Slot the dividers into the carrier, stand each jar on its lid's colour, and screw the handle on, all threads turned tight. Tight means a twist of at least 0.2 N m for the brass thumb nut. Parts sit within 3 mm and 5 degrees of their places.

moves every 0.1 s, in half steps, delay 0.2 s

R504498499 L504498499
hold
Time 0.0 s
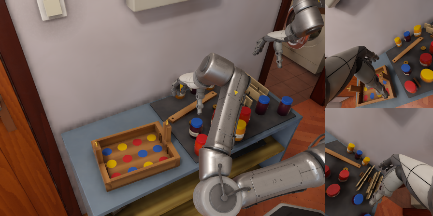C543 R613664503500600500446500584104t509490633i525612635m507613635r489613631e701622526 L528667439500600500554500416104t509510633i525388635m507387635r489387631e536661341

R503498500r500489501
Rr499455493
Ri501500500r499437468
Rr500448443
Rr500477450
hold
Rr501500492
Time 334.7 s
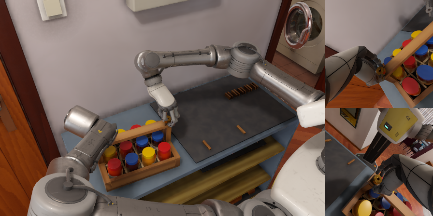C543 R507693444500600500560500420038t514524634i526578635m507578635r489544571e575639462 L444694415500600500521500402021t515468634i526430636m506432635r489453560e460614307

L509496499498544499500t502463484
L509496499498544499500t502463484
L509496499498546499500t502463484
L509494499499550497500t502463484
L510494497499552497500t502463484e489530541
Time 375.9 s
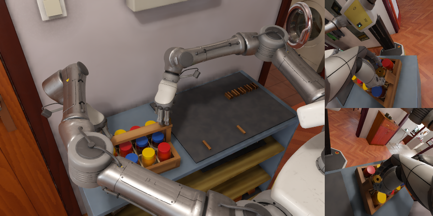C543 R507693443500600501458501409022t515531634i527569635m507569635r489545561e600630476 L444693414501600500406501535038t514477634i525423635m507422635r489457571e461637351

R503498499500552500500t502526490
R503498499500552500500t502526490e521448489 L503498499
R503498499501550503500t502526490
R503498499502548501500t502528490m500488495
R501498498500546500500t502526491e492422459
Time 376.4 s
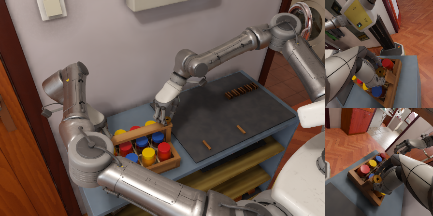C543 R508693443500600500422500437022t515531634i527569635m506569635r489547560e608619475 L444693414501600499406501535038t514477634i525423635m507422635r489457571e461637351

R501498498500546500500t501526491m500489495
R500498500502546501500t502528490m500488495e468404425
R503498499502542501500t501527491m499489496e479444452
R503498497500536500500t502529489m499489495
R503500499499536502500t502527491i497487496
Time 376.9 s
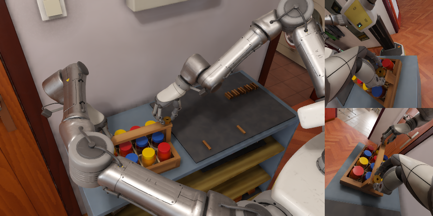C543 R508693443501600500404501471022t515530634i527569635m507569635r489547560e605596461 L444693414501600500406501535038t514477634i525423635m507422635r489457571e461637351

R503498499499542502500t502531489i497485495m500487495
R503498499499546502500t503534486i497483494m500486494
R501498498499548502500t503534486
R501498498500550500500t502528490i497485495m499488495
R501498498500554500500t502532487i496484494m499486494e470500489
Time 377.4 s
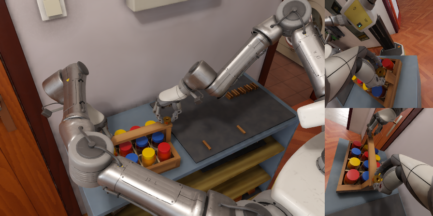C543 R508693443500600500401500512022t515531634i527569635m507569635r489547560e608602467 L444693414501600500406501535038t514477634i525423635m507422635r489457571e461637351

R501498498500558500500t503536485i496482493m499484493
R501498498502564501500t503537484i496481493
R501498498502562501500t503537483e452488468
R501498498500546500500t503537483
R500498500501534498500t503537484
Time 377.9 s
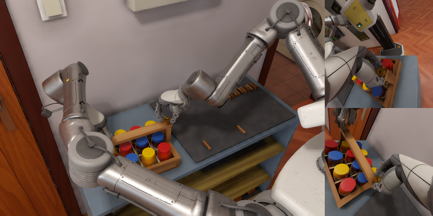C543 R508693443500600500420500560022t515531634i527568635m508569635r489547560e601602464 L444693414501600500406501535038t514477634i525423635m507422635r489457571e461637351

R502498501501530498500t503537484m498483492
R503498499500492500500t503538484i496483494
Rt504538484
Rt504538484
Rt503537484i496482493
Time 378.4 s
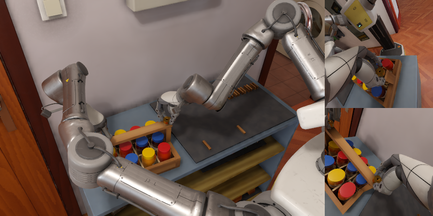C543 R508693443500600500428500570022t515531634i527568635m508569635r489547560e597601461 L444693414501600500406501535038t514477634i525423635m507422635r489457571e461637351

Rt503537484
R502498501500508500500t504537484
R502498501500522500500t504537483
R501498503500534500500t504537483e470492476
R501498503500540500500t504538483
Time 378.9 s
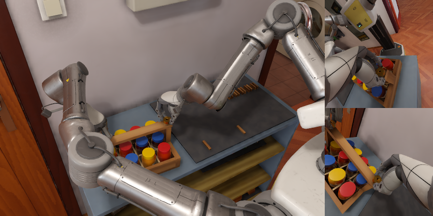C543 R508693443500600500430500572022t515531634i526568635m508569635r489547560e597601461 L444693414501600500406501535038t514477634i525423635m507422635r489457571e461637351

R502498501500534500500t504538484i496483494
R502498501500520500500t504538484
R504498501500510500500t504538483
Rt504539483
Rt504538483
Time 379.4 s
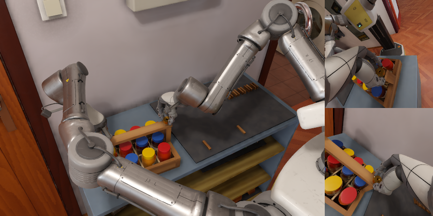C543 R507693443500600500448500586022t515530634i526567635m508570635r489547560e592599457 L444693414501600500406501535038t514477634i525423635m507422635r489457571e461638351

Rt502524492i498490497m498489496
Rt500504499i500498499m500498499
Rt500499500i500501500m501500500
Rm500501500
R504498501t500500499i499502500
Rm500501500
Rt500498500i499504500m500504500
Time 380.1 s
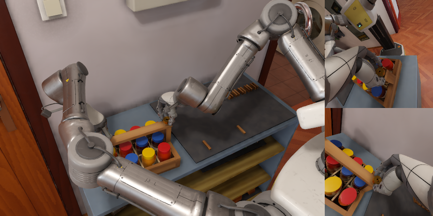C543 R507693443500600500450500587027t515527634i527569635m508571635r489547560e591599456 L444693414501600500406501535038t514477634i525423635m507422635r489457571e461638351

Rt499495500i499509500m500507500r500498504
Rm499505500r500499505
Rt500498500i500504500m499503500r500499506
Rr500499506
Rr500499505
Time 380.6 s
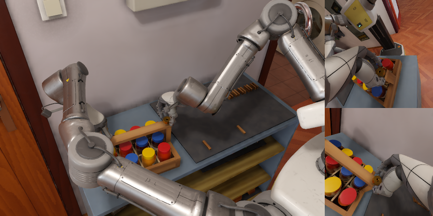C543 R508693443500600500451500587039t514522634i526578635m508577635r489545564e591599456 L444693414501600500406501535038t514477634i525423635m507422635r489457571e461638351

Rt500501501r500499504
hold
Rt500501500
L504490499500498500500t500503500i500497500m500497500
L504474501500492500500t499506500i500493500m500493500
L506460502499484502500t498509500i500490500m500490500
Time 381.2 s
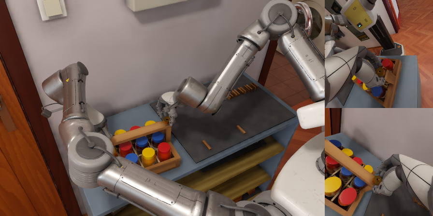C543 R508693443500600500451500587038t514523634i526578635m507578635r489544571e591599456 L444693414501600500406501535038t514477634i525423635m507422635r489457571e461638351

L508462501497474501500t498511500i500489500m500489500
L510468502497466501500t498511500i500489500m500489500
L510476502497464501500t498510500i500490500m500490500
L511482504498464499500m500494500e497486484
L509488503498462499500
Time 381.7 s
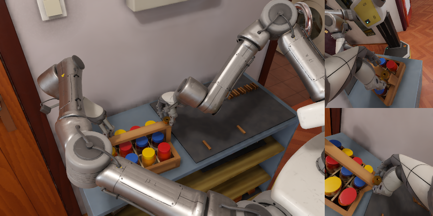C543 R508693443500600500451500587038t514524634i526578635m507578635r489544571e591599456 L445686415500600498402501517064t512489634i525409635m507408635r489457571e460634348

L512490502496462499500
L510490502496464499500
L510492502498464499500
L510494502497464501500
L510494502498464499500e497490473
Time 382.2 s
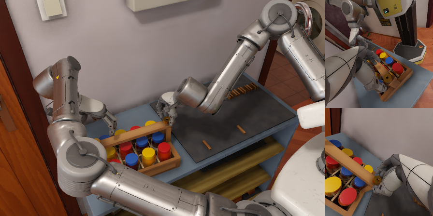C543 R508693443500600500451500587038t514524634i526578635m507578635r489544571e591599456 L447683415502600495401501483077t511496634i525403635m507403635r489457571e459630340

L511494504498464499500e498488476
L509496503498464499500e499488474
L510498502498464499500
L510498502499462497500
L510498502499462497500
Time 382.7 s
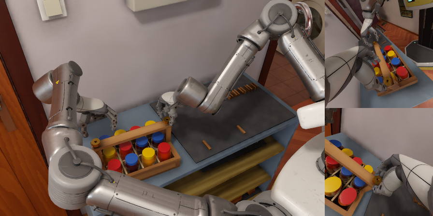C543 R508693443500600500451500587038t514524634i526578635m507578635r489544571e591599456 L449682416504600493413500451077t511496634i525402635m507403635r489457571e457627331

L510500502499464497500
L509502503498464499500
L509504503498464499500
L510506502499464497500e503486480
L508510501501464498500
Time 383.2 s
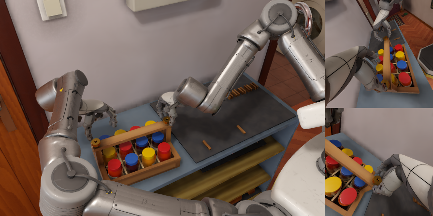C543 R507693443500600500451500587038t514524634i526578635m507578635r489544571e591599456 L451682417508599493433500426077t511496634i525402635m507403635r489457571e457624322

L510514502501464498500
L510522502501468498500
L508530501499478497500
L504530499500486500500
hold
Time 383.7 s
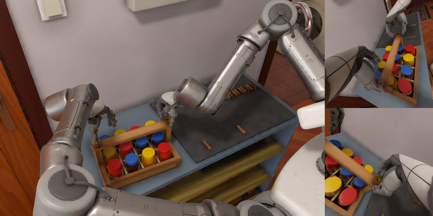C543 R508693443500600500451500587038t514524634i526578635m507578635r489544571e591599456 L453687418512599495464500407077t511496634i525402635m507403635r489457571e458621315

L504502499
L504498499500500500500
hold
Li499500500r499503504
Lr498499509
Lr498498509
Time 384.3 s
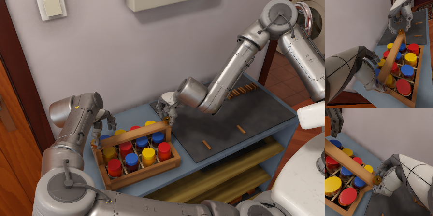C543 R508693443500600500451500587038t514524634i526578635m507578635r489544571e591599456 L453691418513599496470500405077t511496634i525402635m507403635r489457571e458621314

Lr499497509
Lr499497509
Lr500496509
Lr500495509
Lr501494509
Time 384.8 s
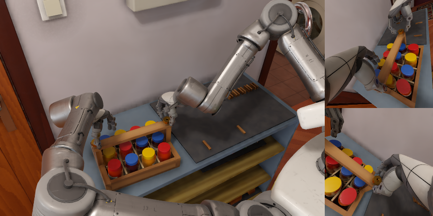C543 R508693443500600500451500587038t514524634i526578635m507578635r489544571e591599456 L453691418513599496470500405077t511496634i524402635m507403635r487455585e458621314

Lr500494509
Lr500493508
Lr499492508
Lr499491508
Lr500491507
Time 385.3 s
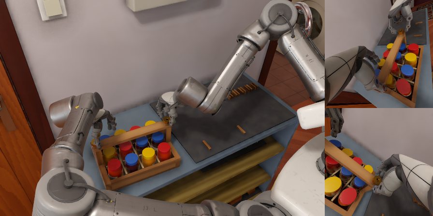C543 R508693443500600500451500587038t514524634i526578635m507578635r489544571e591599456 L453691418513599496470500405077t511496634i524402635m507403635r487446599e458621314

L503500499r500490507
L503508499r500489506
L503520499r500489505
L504532499r499488505e497510514
L504542499r499488504
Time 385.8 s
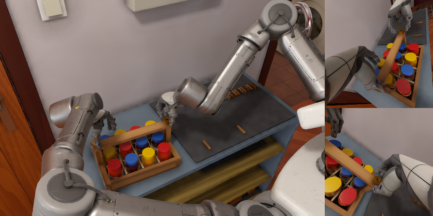C543 R508693443500600500451500587038t514524634i526578635m507578635r489544571e591599456 L453691418513599496470500405077t511496634i524402635m507403635r487433611e457622314

L504544501r499487503
L503544499r499487502
L503542499r499486502
L503538497r499486501
L504518499r499486500
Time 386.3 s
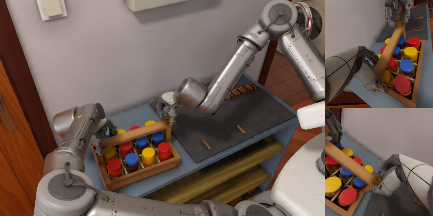C543 R508693443500600500451500587038t514524634i526578635m507578635r489544571e591599456 L453703418513599496469500405077t511495634i524402635m507403635r486411618e456626316

Lr499486499
Lr499487498
Lr500490499
L503498499t502490500i500512500m500512500r500493500
Lt502488500r500495501
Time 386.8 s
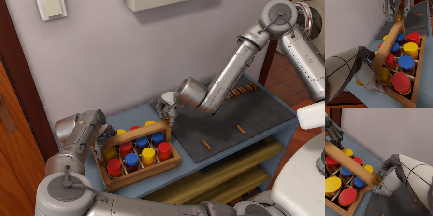C543 R508693443500600500451500587038t514524634i526578635m507578635r489544571e591599456 L453708418513599496469500405077t511496634i524402635m507403635r484388618e456628317

Lr500495500
Lr500495500
Lt501497500r500495500
Lr499495500
Lr499495500
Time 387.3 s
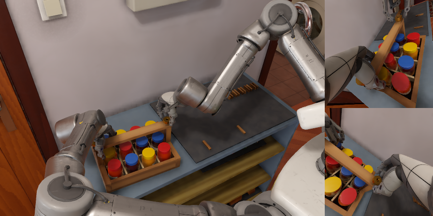C543 R508693443500600500451500587038t514524634i526578635m507578635r489544571e591599456 L453708418513599496470500405054t513485634i524414635m507414635r484376618e456628317

Lr500495500
Lr500495499
Lr500495499
Lr499495499
Lr500495499
Lr500495499
L502498501r500495499
L501502503r499495498
L503506503r499495497
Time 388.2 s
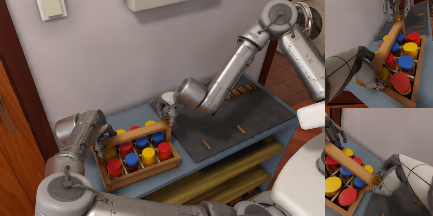C543 R508693443500600500451500587038t514524634i526578635m507578635r489544571e591599456 L453708418513599496470500405054t513484634i524414635m507414635r483362616e456628317

L504510501r499495497
L504514501r500496498
L503514499r500496498
L503512499r500496498e499504508
Lr500496498
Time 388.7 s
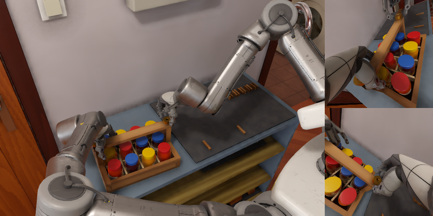C543 R508693443500600500451500587038t514524634i526578635m507578635r489544571e591599456 L453710418513599496470500405053t513484634i524414635m507414635r482354613e455629317

L502502501500500500500r500496497
L503500499r499495496
Lr499495496
Lt500501500i500508500m500508500
Lt502491500r500499499
Lm500507500r500499498
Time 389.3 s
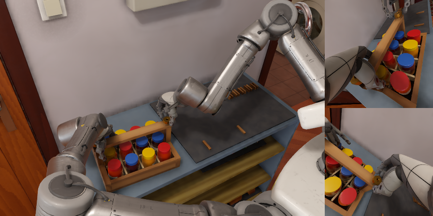C543 R508693443500600500451500587038t514524634i526578635m507578635r489544571e591599456 L453712418513599496470500405053t513483634i524414635m507414635r481344606e455629318

Lm500507499r500499498
Li501502500m500508498r500501500
Li501503500m499509498r500501501
Li501504500m499509497
L504500501
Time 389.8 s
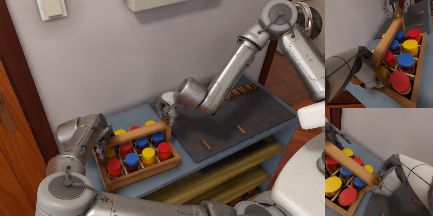C543 R508693443500600500451500587038t514524634i526578635m507578635r489544571e591599456 L453712418513599496470500405042t513480634i525422635m507422636r481343604e455629318

Li499502500
Li499501500m501506498
hold
hold
L502498501
L502496501
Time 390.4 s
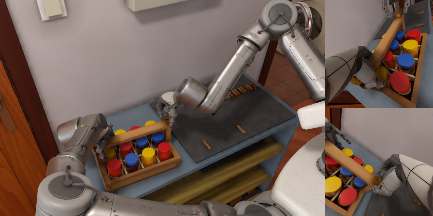C543 R508693443500600500451500587038t514524634i526578635m507578635r489544571e591599456 L453712418513599496470500405042t513482635i525424636m507423635r481344605e455629318

L504494501
L504492501
L504492499
L505494498
L504496499
L504500499
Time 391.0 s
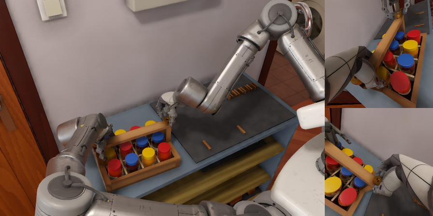C543 R507693443500600500451500587038t514524634i526578635m507578635r489544571e591599456 L454712418513599496470500405042t513482635i525424636m507423635r481344605e455629317

L504502499
L504504499
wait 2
Lt499504499i500488500m500489500
Li499488500m500490499
Li499489499m500490499
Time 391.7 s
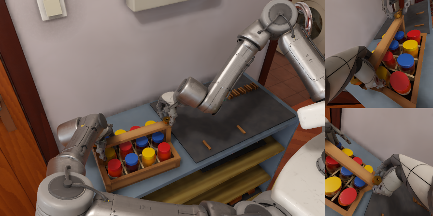C543 R508693443500600500451500587038t514524634i526578635m507578635r489544571e591599456 L454712418513599496470500405042t513482635i525424636m507423635r481344605e455629318

Li500496500m500495500
Li501502500m500499501
Li501504501m500502501
Li500504500
L503498499
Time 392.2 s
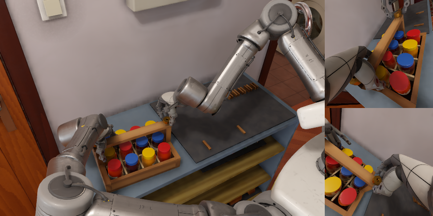C543 R508693443500600500451500587038t514524634i526578635m507578635r489544571e591599456 L454712418513599496470500405058t513486634i524411635m507411635r481344605e455629318

hold
hold
L503488499i500499500
L500480500
L500476500
L502478501
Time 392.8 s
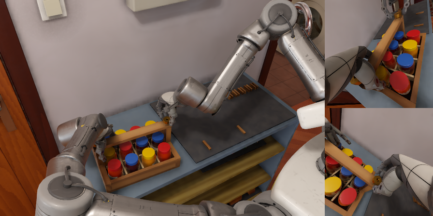C543 R507693443500600500451500587038t514524634i526578635m507578635r489544571e591599456 L454711418513599496470500405055t513486634i524415636m507414635r481344605e455629317

L502486501
hold
Lt500501500
hold
Lt498510500i500492500m499491500
Lt498515499i500488500m499488500
hold
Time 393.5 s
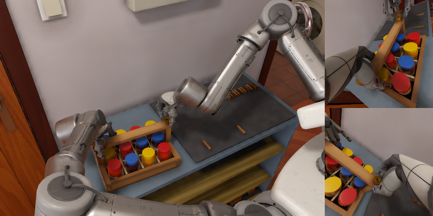C543 R508693443500600500451500587038t514524634i526578635m507578635r489544571e591599456 L453708418513599496470500405056t513486634i524415636m507414635r481344605e456628317

Lt499503500m500496500
Lt500497501
hold
hold
hold
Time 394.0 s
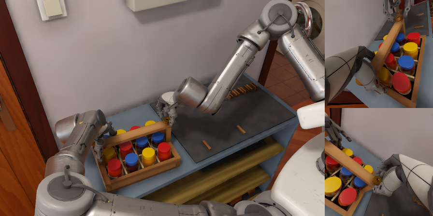C543 R508693443500600500451500587038t514524634i526578635m507578635r489544571e591599456 L453708418513599496470500405079t511498633i525403636m506402635r481344605e456628317

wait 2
L504468499
L502440501e507476498
L503426499e509470499
L504428499e507476498
L504428501e507478498
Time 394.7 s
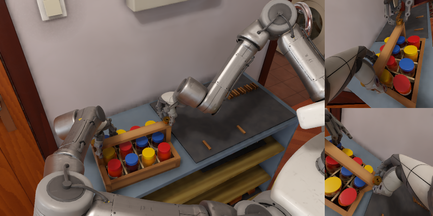C543 R507693443500600500451500587038t514524634i526578635m507578635r489544571e591599456 L453704418513599496470500405077t511496634i525403636m506402635r481344605e456625316

L502436501e506482502
L502458501e503492503
Le502496507
L503498499
hold
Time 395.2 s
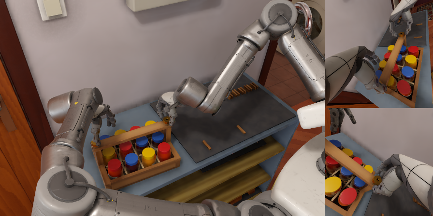C543 R508693443500600500451500587038t514524634i526578635m507578635r489544571e591599456 L453686418513599496470500405077t511496634i525403636m506402635r481344605e458619314

hold
hold
R503474499500498500500t499496500i499504500m499504500 L494492476
R501450498499494502500t499493500i499507500m499507500 L484486450501500503500
R494442494499482504500t498490500i500510500m500510500 L470480423502500505500
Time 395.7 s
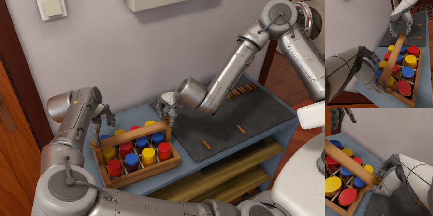C543 R508693443500600500451500587038t514524634i526578635m507578635r489544571e591599456 L453686418513599496470500405077t511496634i525403636m506402635r481344605e459619314

R490450492498470506500t498489500i500511500m500510500e532488512 L461476409502500507500
R486472493495466507500t498489500i500511500m500511500e529502519 L453474406500500506500
R485492495494464506500t498490500i500509500m500509500e525518526 L453474406501500504500
R484506496494464506500t499494500m500506500e520530533 L452476404501500504500
R485512495494464506500e514534533 L452474402500500506500
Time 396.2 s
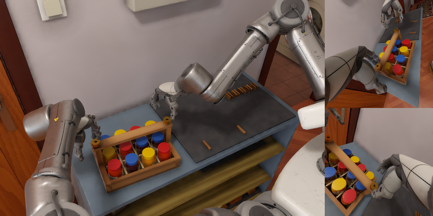C543 R505682441497600498435500576065t512510634i525592635m507592635r489544571e599595458 L444681398509600498470500405077t511496634i525403636m506402635r481344605e460619296

R486518491492464505500i500501500e512536532 L453472400500500506500
R488524491492466505500e505538527 L452472402500500506500
R489532494494474504500e498540523 L454474405500500506500
R494536498495484502500e493538519 L456476410501500504500
R499524497497492503500e493526512 L463480425501500504500
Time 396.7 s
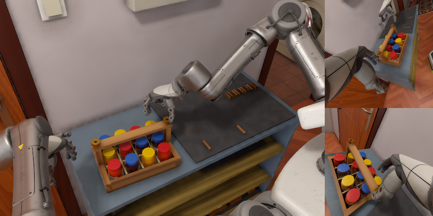C543 R500687439494599490412500548077t511504634i526597635m507598635r489544571e602603465 L429674369503600499470500405077t511496634i525403636m506402635r481344605e466620277

R503508499 L473484446
L487488470499500502500
hold
hold
hold
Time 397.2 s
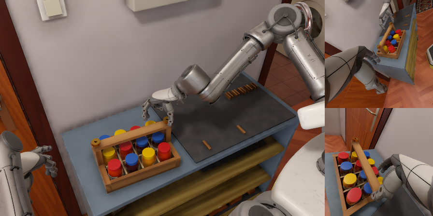C543 R499691438494599488410500543077t511504634i526597635m507598635r489544571e602608468 L421671354500600500470500405077t511496634i525403636m506402635r481344605e470621269

hold
R503498499i499500500r499496502
Rr498500507
Rr498501509
Rr499502509
Rr499503509
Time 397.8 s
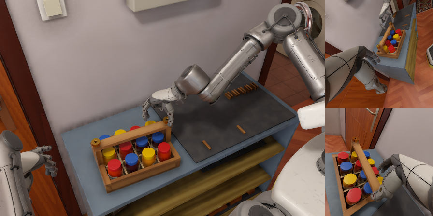C543 R499691438494599487410500543077t511504634i525597635m507598635r488542574e602608468 L421671355500600500470500405077t511496634i525403636m506402635r481344605e470621269

Rr500504509
Rr500504509
Rr501505509
Rr500506509
Rr500507508
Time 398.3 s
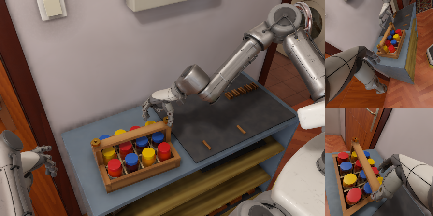C543 R499691439494599487410500543077t511504634i525597635m507598635r487546588e602608468 L421671355500600500470500405077t511496634i525403636m506402635r481344605e470621269

Rr499507508
Rr498508508
R502500501r500509507
R503506503r500510507
R503516503r501510506
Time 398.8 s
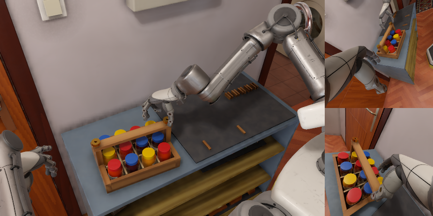C543 R499691439494599487410500543077t511504634i525597635m507598635r487557603e602608468 L421671355500600500470500405077t511496634i525403636m506402635r481344605e470621269

R503530503r500511506
R502540501r499511505
R503544499r499512504
R503544499r499512504
R504544499r499513503e487536508
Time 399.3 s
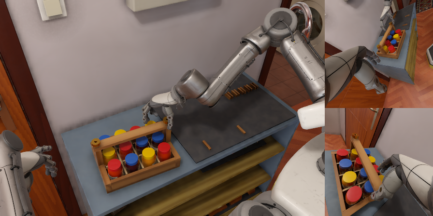C543 R499697439494599487410500543077t511504634i525597635m507598635r487574614e601613470 L421671355500600500470500405077t511496634i525403636m506402635r481344605e470621269

R504542499r499513502
R503526499r499514501
Rr499514500
Rr499514499
Rr499514498
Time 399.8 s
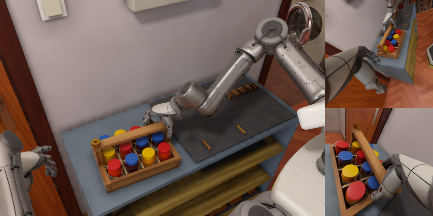C543 R499708439494599488410500543077t511504634i525597635m507598635r485595619e598622472 L421671355500600500470500405077t511496634i525403636m506402635r481344605e470621269

Rr500511499
Rr500508500
Rt502512500i500488500m500488500r500506501
Rr500505501
Rr500505500
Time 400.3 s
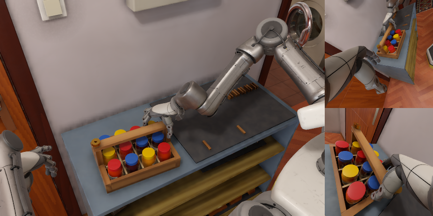C543 R499708439494599487410500543077t511504634i525597635m507598635r484615617e598622472 L421671355500600500470500405077t511496634i525403636m506402635r481344605e470621269

Rt501506500r500505500
Rt501508500r500505500
Rr499505500
Rr499505500
Rr499505500
